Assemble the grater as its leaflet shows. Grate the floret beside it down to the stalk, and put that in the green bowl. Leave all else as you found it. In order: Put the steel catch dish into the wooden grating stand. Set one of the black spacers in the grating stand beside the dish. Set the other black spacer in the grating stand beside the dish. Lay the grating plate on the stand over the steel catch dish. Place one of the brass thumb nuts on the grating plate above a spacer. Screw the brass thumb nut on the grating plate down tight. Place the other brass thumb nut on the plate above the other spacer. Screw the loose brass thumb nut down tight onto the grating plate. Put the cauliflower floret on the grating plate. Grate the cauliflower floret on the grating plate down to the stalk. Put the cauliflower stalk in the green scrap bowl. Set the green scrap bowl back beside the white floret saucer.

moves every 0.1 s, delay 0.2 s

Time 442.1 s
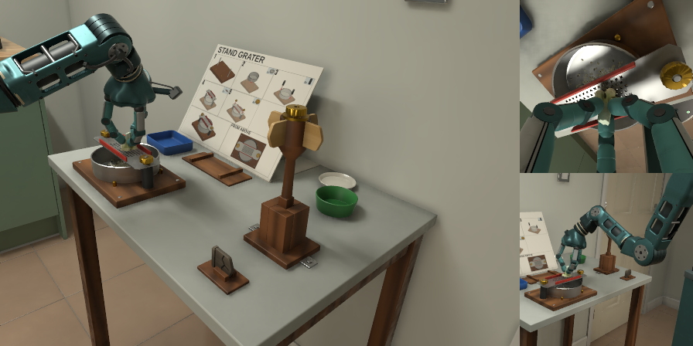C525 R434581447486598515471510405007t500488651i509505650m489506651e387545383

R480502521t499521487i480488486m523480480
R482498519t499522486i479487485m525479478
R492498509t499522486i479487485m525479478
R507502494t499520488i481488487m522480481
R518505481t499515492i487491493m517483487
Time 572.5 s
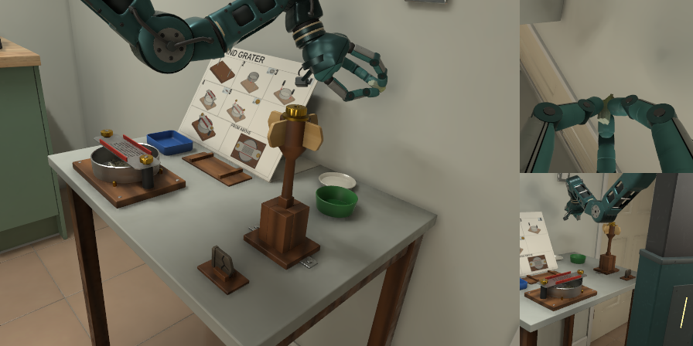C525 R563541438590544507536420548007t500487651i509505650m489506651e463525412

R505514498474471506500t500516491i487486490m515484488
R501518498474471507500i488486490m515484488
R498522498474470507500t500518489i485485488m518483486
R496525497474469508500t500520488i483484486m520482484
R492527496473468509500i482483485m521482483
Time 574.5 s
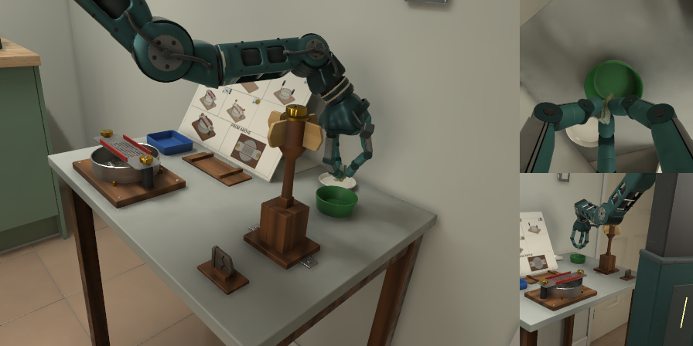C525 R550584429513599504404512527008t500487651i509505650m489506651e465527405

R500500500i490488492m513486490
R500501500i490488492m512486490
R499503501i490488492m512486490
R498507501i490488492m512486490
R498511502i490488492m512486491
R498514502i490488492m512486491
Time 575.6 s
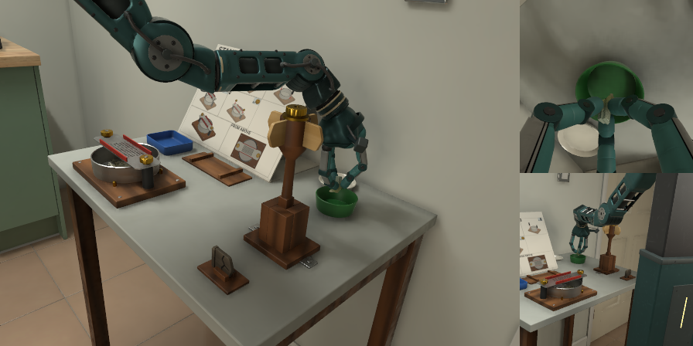C525 R549591429513599504404512527008t500487651i509505650m489506651e465527405

R500512501t500513493i491488493m512487491
R500509500i491488493m512487491
R500505500i491488492m512487491
R500502500i491488492m512487491
R500501500i491488492m512487491
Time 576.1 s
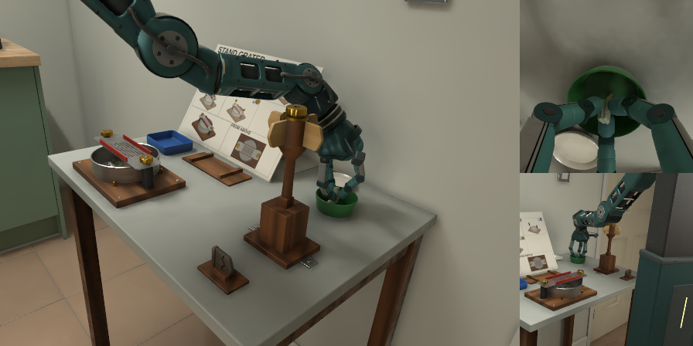C525 R549597429513599504404512527008t500487651i509505650m489506651e466525406

Ri491488493m512487491
Ri490488492m512486490
Ri490488492m513486490
R500501500i490488492m513486490
R500502500i490488492m513486490
R500502500i490488492m512486490
Ri490488492m512486490
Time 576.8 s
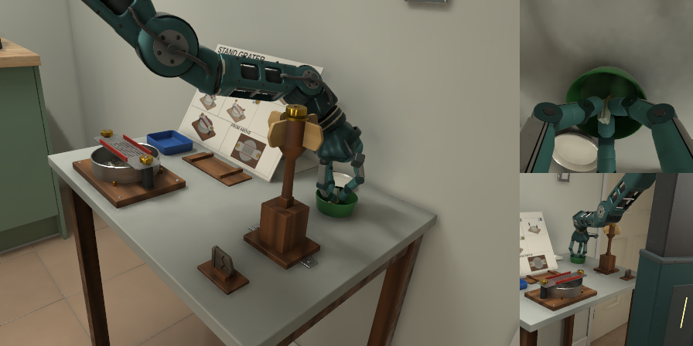C525 R549598429513599505404512527008t500487651i509505650m489506651e466525406

Ri490488492m513486490
Ri490488492m513486491
Rt500510495i492492495m509491494
Rt500503499i498497499m503497499
R500498500t500499500i501500500m499500500
R499489499t500499500
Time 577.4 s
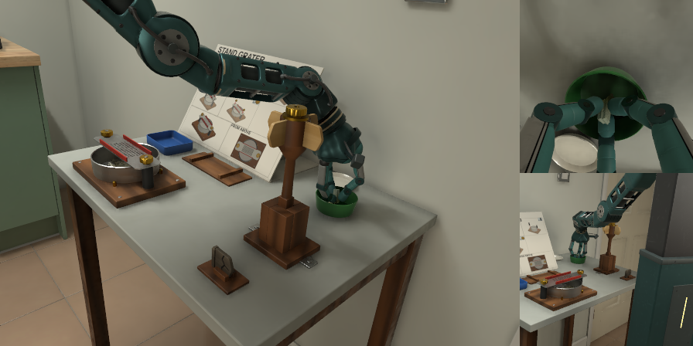C525 R549598429513599504404512527008t500487651i509505650m489506651e467525406

R497480499m500500499
R496473499
R496473499
R498482499t500501499
R499494499500500501500
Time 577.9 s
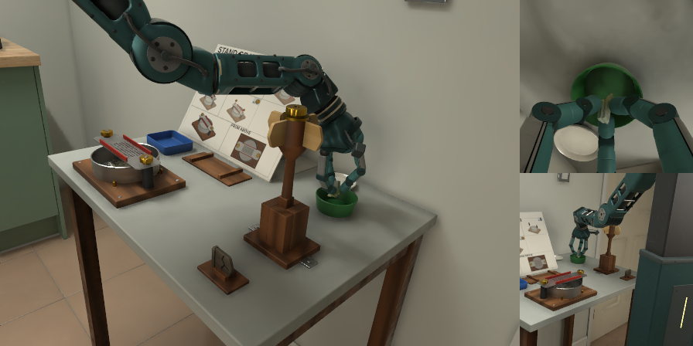C525 R548590429514599505404512527012t500485652i511506651m487507652e463528405

hold
R500500500t500501499i500500499
hold
hold
Rm501499499
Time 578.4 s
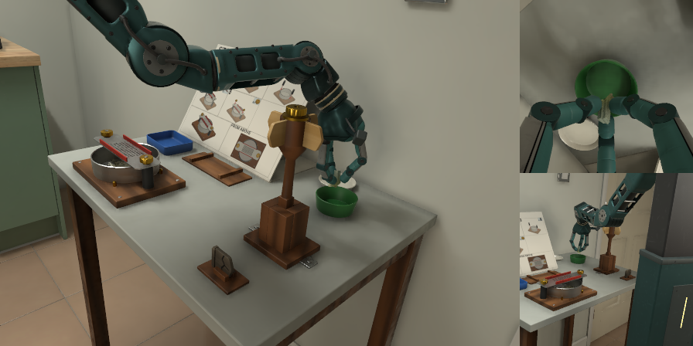C525 R548587429513599505404511527012t500485652i511506651m487507652e463528404

hold
hold
R501502500
R501505500i499499500
R502509500
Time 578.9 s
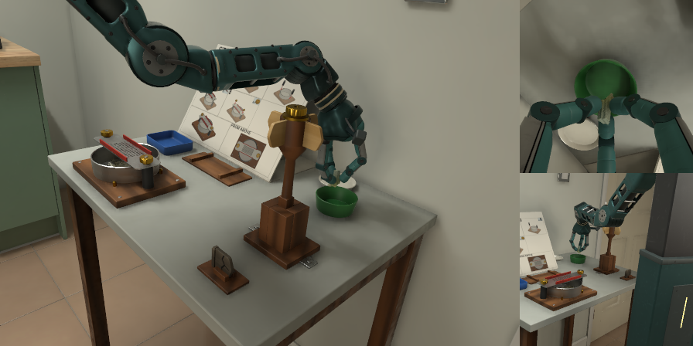C525 R548587429513599505404511527012t500485651i511506650m488507651e463528404

R502513501t500502499
R502515501t500502500m502499500
R502515501
R502514501
R502513500m502499499
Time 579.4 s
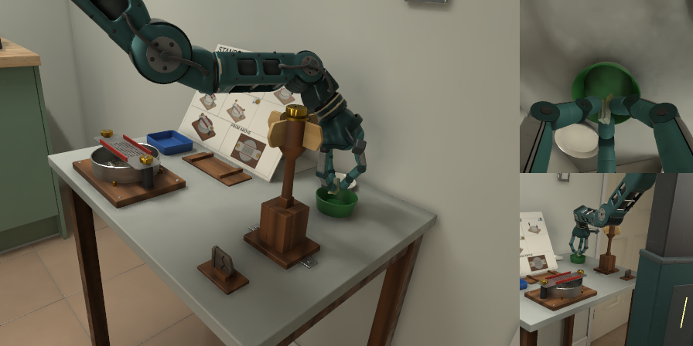C525 R548592429513599504404511527011t500485651i511506650m487507651e464527405

R501510500
R501506500t500499499i501501500m500500499
Rt500496499i503502500m497502499
Rt500496499
Rt500497500i503502500m496502500
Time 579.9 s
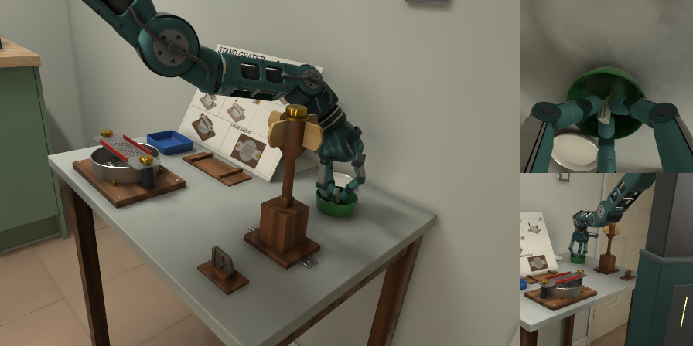C525 R549598429513599505404511527012t500485651i511507650m487507651e467524406

Rt500498501i503502501m497502501
hold
Ri502501501
Ri502501501
hold
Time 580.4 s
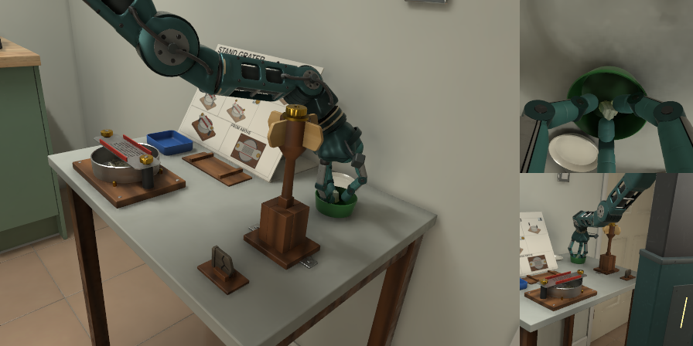C525 R549598429513599505404511527021t500480652i515509651m483510651e467524406

hold
hold
hold
hold
hold
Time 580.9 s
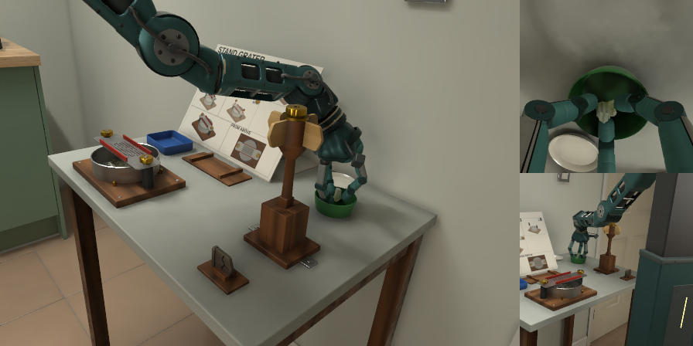C525 R549598429513599504404511527023t500480652i516509652m483510652e467524406

hold
hold
hold
hold
hold
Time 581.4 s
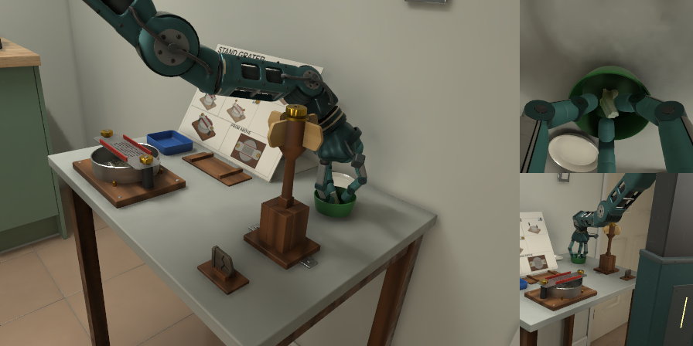C525 R549598429513599504404511527023t500480652i517510652m483510652e467525406

hold
hold
R500501500i498499499m499501501
Ri497498498
hold
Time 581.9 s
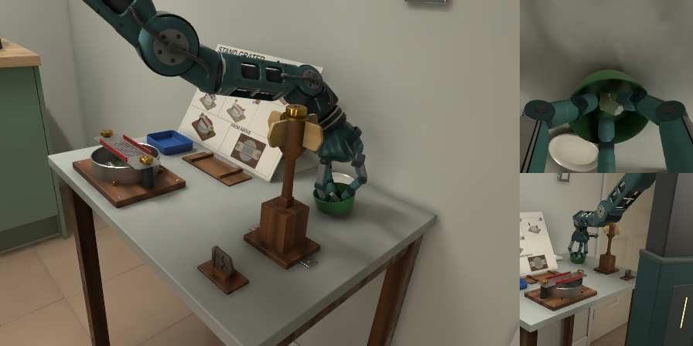C525 R549598429513599505404511527024t500480652i519511653m484509651e467524406

Ri495497496m497502501
Rt500498501i494497496
Ri494496495m495503502
Ri493496495m494504503
Rt500496501i492496494m493504503
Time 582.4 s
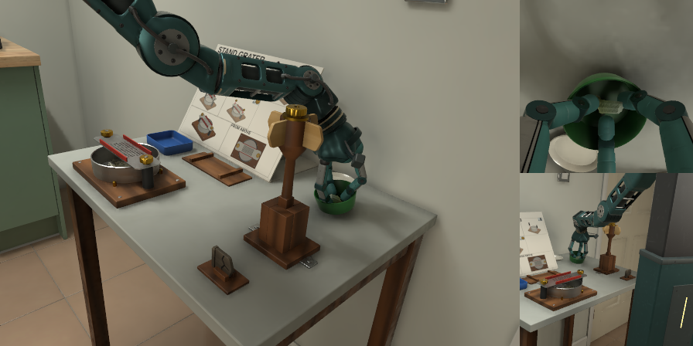C525 R549598429513599504404511527022t500482651i520511654m486508651e467524406

Rt500496502m492505503
Ri491495493
Rt500495502i490494492m491505503
Ri489494491m490506503
R500498500
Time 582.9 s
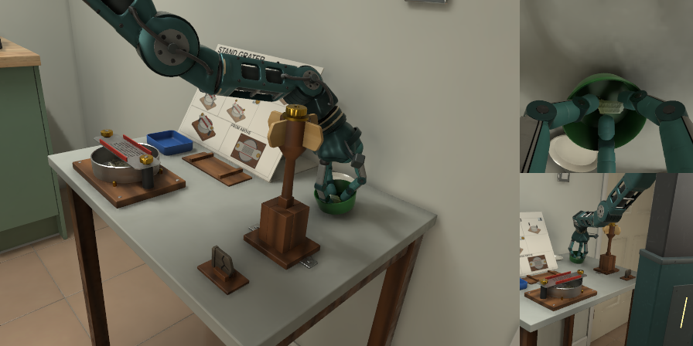C525 R549598429513599505404511527022t500481652i520512655m486508651e467525406

R500496500t500495502i488493490m489506503
R500493500t500494502i487493489m488507503
R500492500t500492501i488493488m486508503
R500491500t500491501i489494488m484509503
R500490500t500490502m483510504
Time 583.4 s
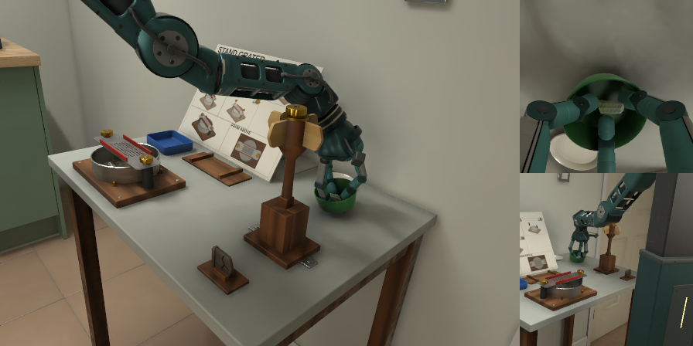C525 R549597429513599504404511527023t500481652i520512655m486508651e466525406

R500489500i505503502m495503501
R500489500t500498500i513507508m502499499
R500487500i513507507m504498498
R500485500t500500499i508505504
R500483500
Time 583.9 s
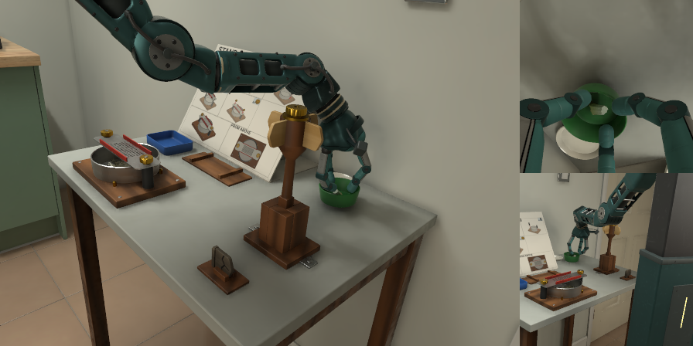C525 R549592429513599505404511527036t500472653i516509648m472516654e465526405

R500485500
R500490500
hold
hold
hold
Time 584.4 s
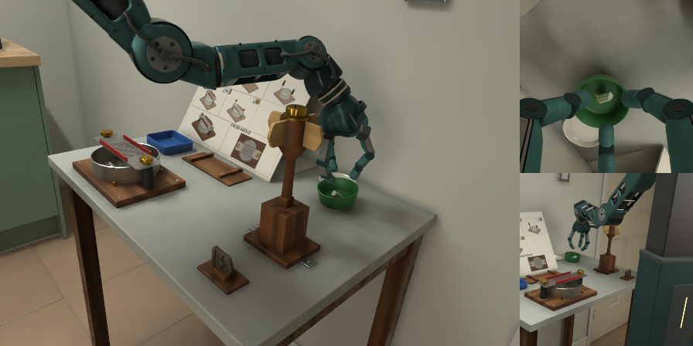C525 R549584429513599505404511527040t500472652i524514652m475515652e464527405

hold
hold
hold
hold
hold
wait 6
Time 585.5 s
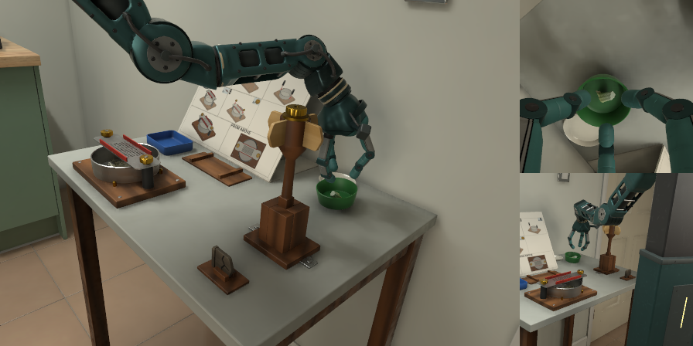C525 R549584429513599505404511527040t500472652i524514652m475515652e464527405

hold
hold
hold
hold
hold
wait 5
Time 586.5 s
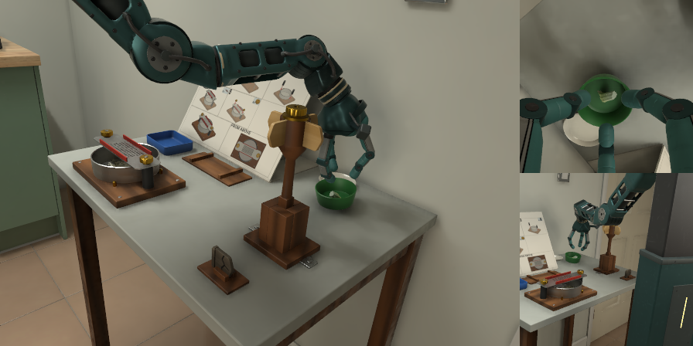C525 R549584429513599505404511527040t500472652i524514652m475515652e464527405

hold
hold
hold
hold
hold
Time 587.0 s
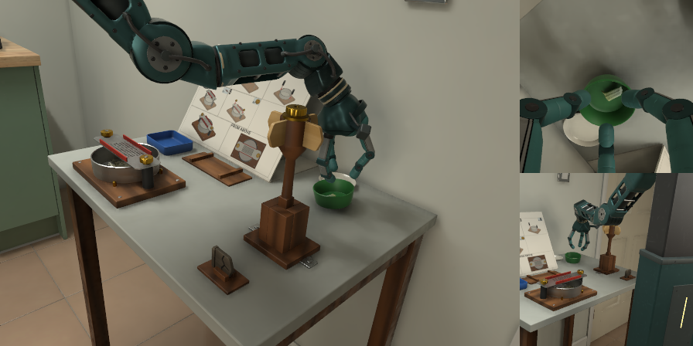C525 R549584429513599505404511527040t500472652i524514652m475515652e464527405

hold
hold
hold
hold
hold
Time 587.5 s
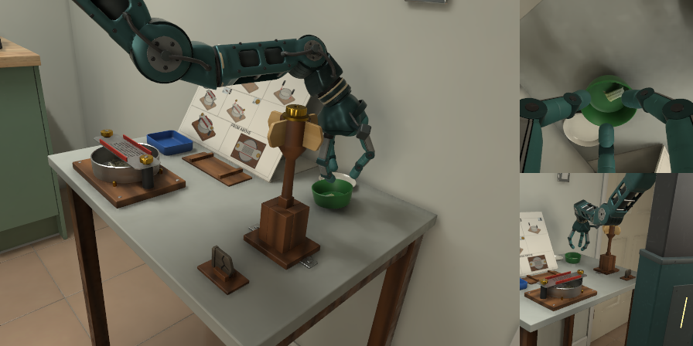C525 R549584429513599505404511527040t500472652i524514652m475515652e464527405

hold
hold
hold
hold
hold
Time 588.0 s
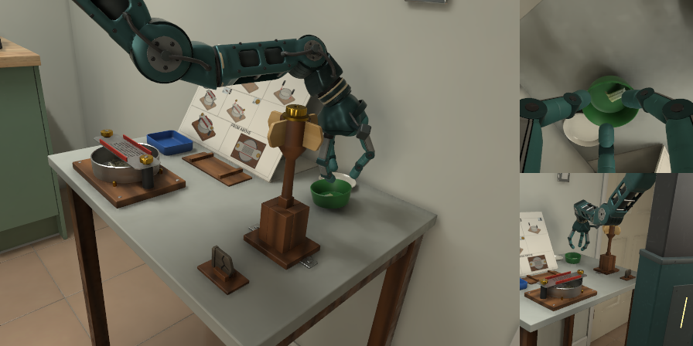C525 R549584429513599505404511527040t500472652i524514652m475515652e464527405

hold
hold
hold
hold
hold
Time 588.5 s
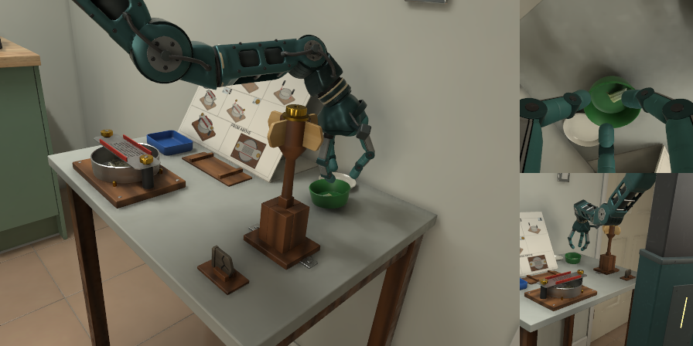C525 R549584429513599505404511527040t500472652i524514652m475515652e464527405

hold
hold
hold
hold
hold
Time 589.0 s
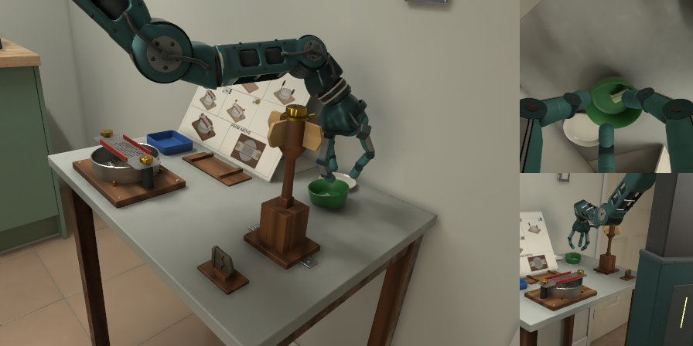C525 R549584429513599505404511527040t500472652i524514652m475515652e464527405

hold
hold
hold
hold
hold
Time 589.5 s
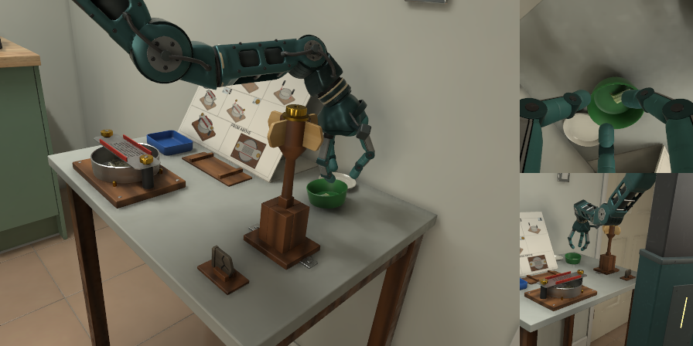C525 R549584429513599505404511527040t500472652i524514652m475515652e464527405

hold
hold
hold
hold
hold
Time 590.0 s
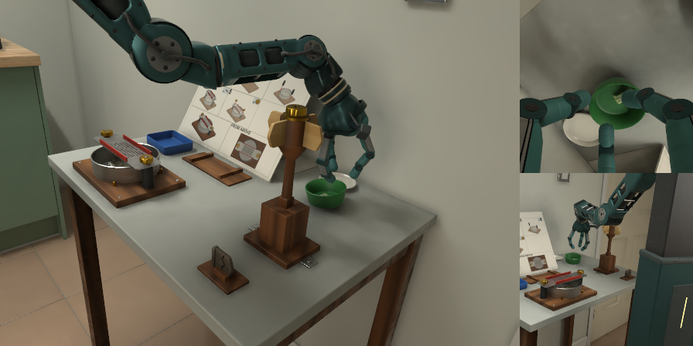C525 R549584429513599505404511527040t500472652i524514652m475515652e464527405

hold
hold
hold
hold
hold
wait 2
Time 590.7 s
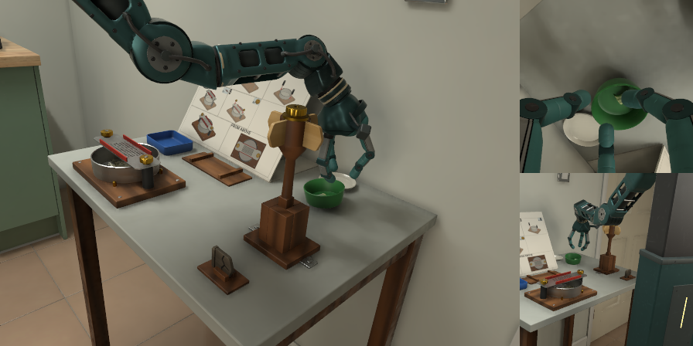C525 R549584429513599505404511527040t500472652i524514652m475515652e464527405

hold
hold
hold
hold
hold
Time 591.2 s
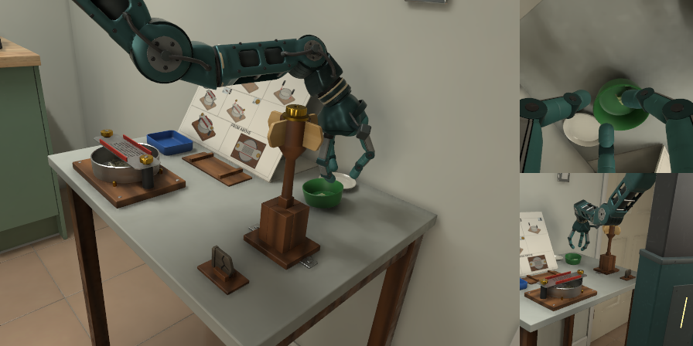C525 R549584429513599505404511527040t500472652i524514652m475515652e464527405

hold
hold
hold
hold
hold
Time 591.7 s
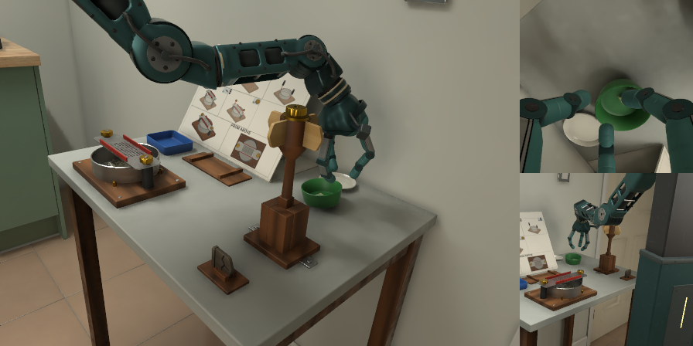C525 R549584429513599505404511527040t500472652i524514652m475515652e464527405

hold
hold
hold
hold
hold
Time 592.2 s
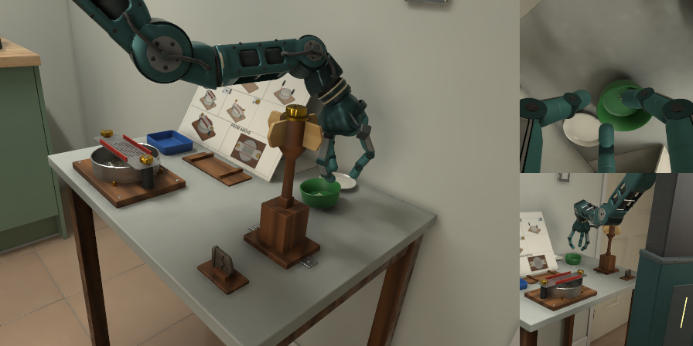C525 R549584429513599505404511527040t500472652i524514652m475515652e464527405

hold
hold
hold
hold
hold
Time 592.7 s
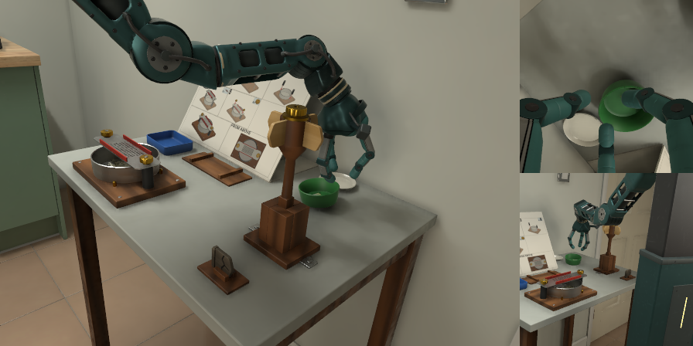C525 R549584429513599505404511527040t500472652i524514652m475515652e464527405

hold
hold
hold
hold
hold
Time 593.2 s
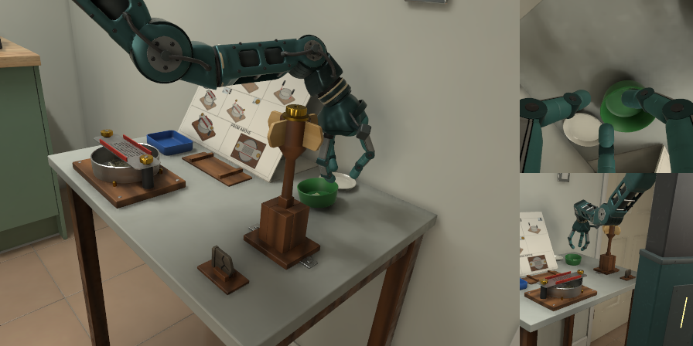C525 R549584429513599505404511527040t500472652i524514652m475515652e464527405

hold
hold
hold
hold
hold
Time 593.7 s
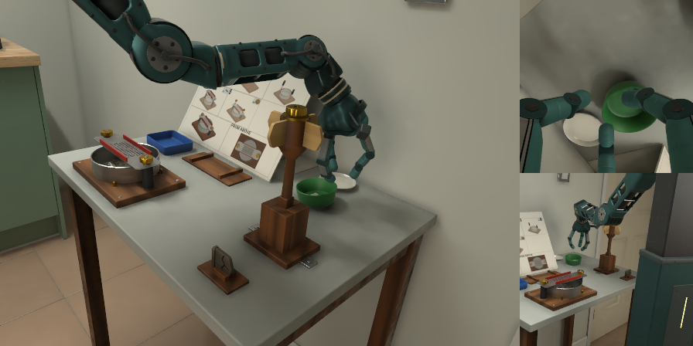C525 R549584429513599505404511527040t500472652i524514652m475515652e464527405

hold
hold
hold
hold
hold
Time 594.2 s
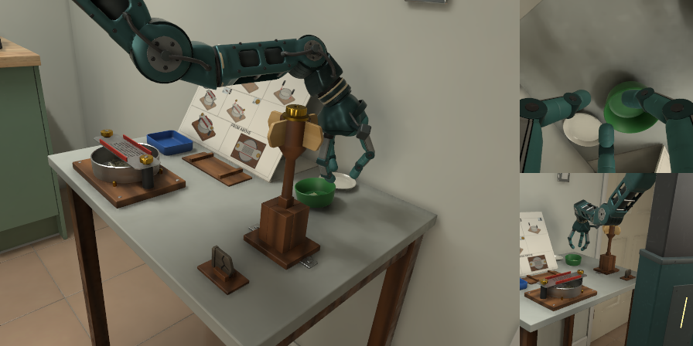C525 R549584429513599505404511527040t500472652i524514652m475515652e464527405

hold
hold
hold
hold
hold
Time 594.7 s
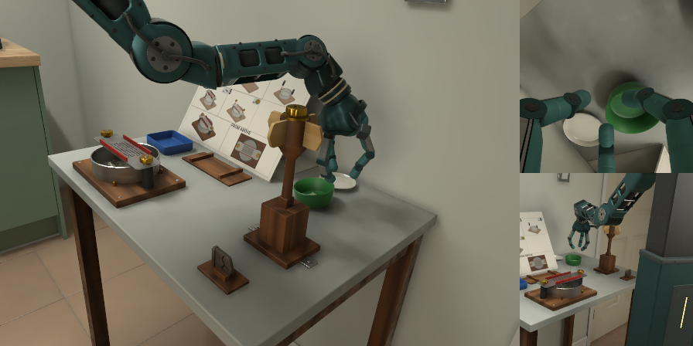C525 R549584429513599505404511527040t500472652i524514652m475515652e464527405

hold
hold
hold
hold
hold
hold
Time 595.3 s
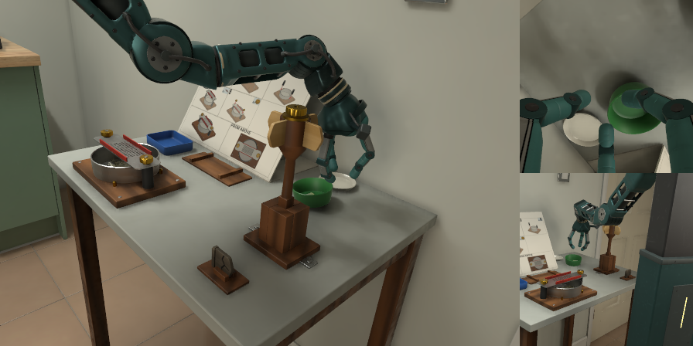C525 R549584429513599505404511527040t500472652i524514652m475515652e464527405

hold
hold
hold
Rt500499500i501501500
R499500501t500494500i506503500m495503500
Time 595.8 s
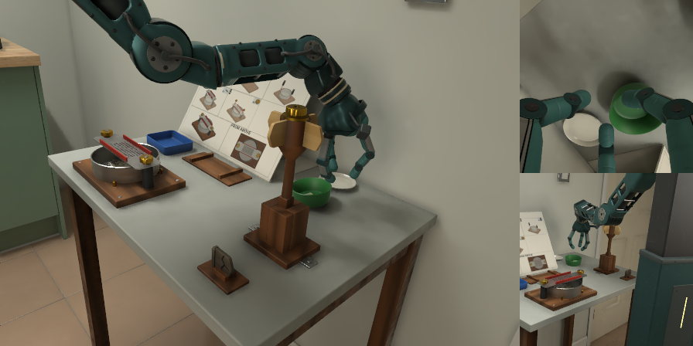C525 R549584429513599505404511527040t500472652i524514652m475515652e464527405

R497500501500499500500t500488500i511506500m490506500
R495501502499498501500t500484500i514508500m486508500
R492501502499497501500t500483500i516509500m485509500
R490501503499496501500t500483500i516509500m484509500
R488502503499496501500t500483500i516509500m484509500
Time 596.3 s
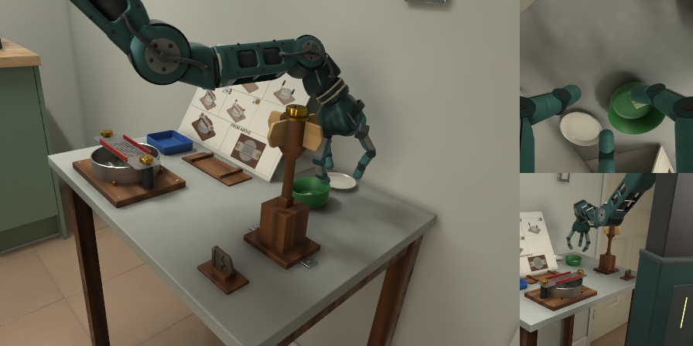C525 R548585430512599504404511525067t500457653i536521652m464521653e464528405

R489501504499495501500t500483500i516509500m484509500
R489501504500495502500
R488502504500495502500
R488502503499496501500
R488502503499496501500
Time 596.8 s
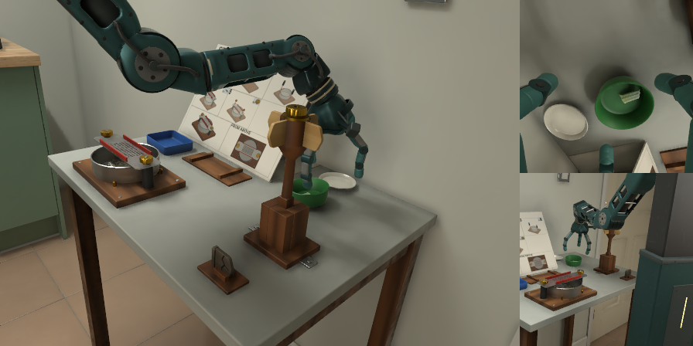C525 R541585432509599504402509516118t500433653i558534653m442534653e459532404

R489501503499496502500
R489501504499495502500
R488501504499495502500
R488501504500495501500
R489501504500496501500
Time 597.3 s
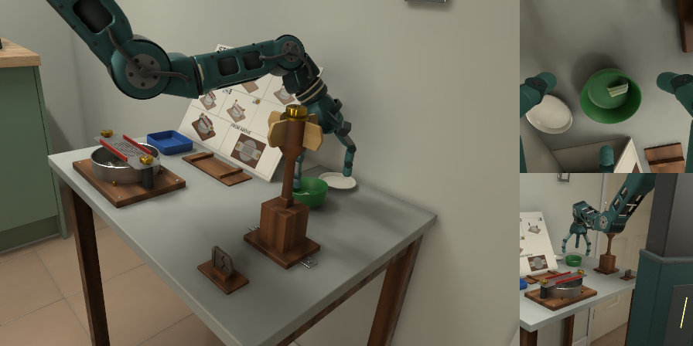C525 R535586434507600503401506508119t500432653i559534653m441534653e455534404

R489502503499496501500
R491501503499497501500
R493501502500497501500
R496501502500498501500
hold
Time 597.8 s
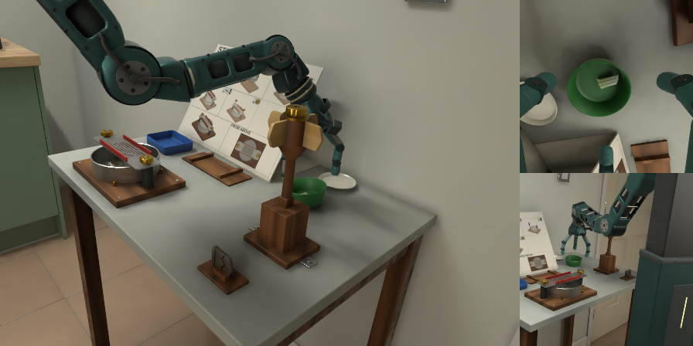C525 R530587435505600502400505502119t500432653i559534653m441534653e452536403

hold
hold
hold
hold
hold
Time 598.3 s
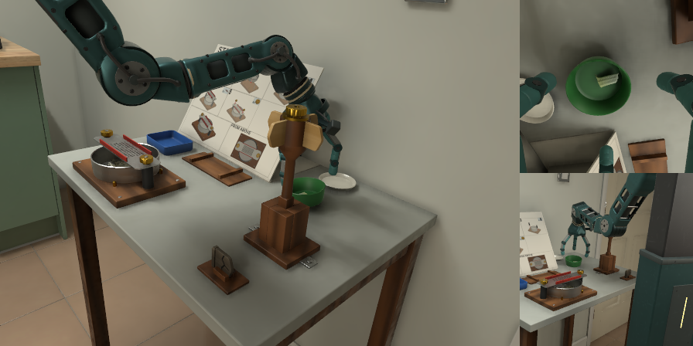C525 R530587435505600502400505501119t500432653i559534653m441534653e452537403

hold
hold
hold
hold
hold
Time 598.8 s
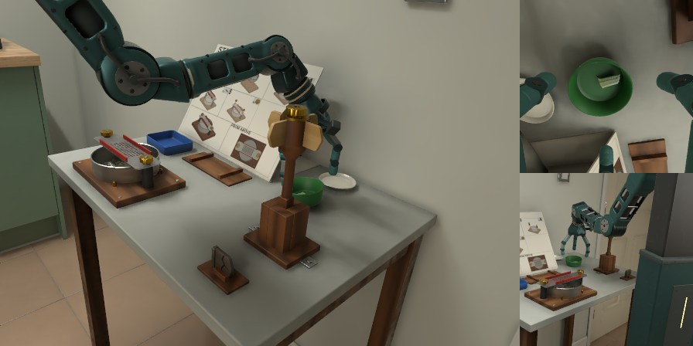C525 R530587435505600502400505501119t500432653i559534653m441534653e452537403

hold
R501503500
R503507501
R504514501
R504520501
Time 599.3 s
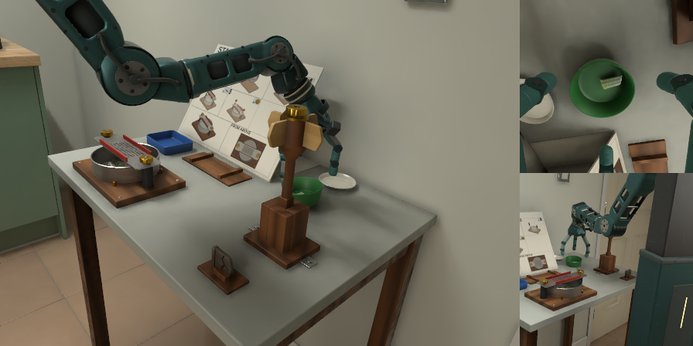C525 R530588435504600502400504501119t500432653i559534653m441534653e452536403

R503524501
R501523500
R500519500
R499512500
R500506500
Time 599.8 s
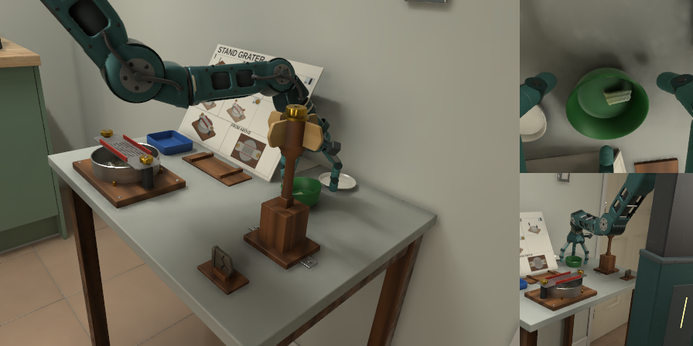C525 R531599436504600502400504501119t500432653i559534653m441534653e453535404

hold
hold
Rt500504500i498499500m502499500
Rt500506500i496498500m504498500
hold
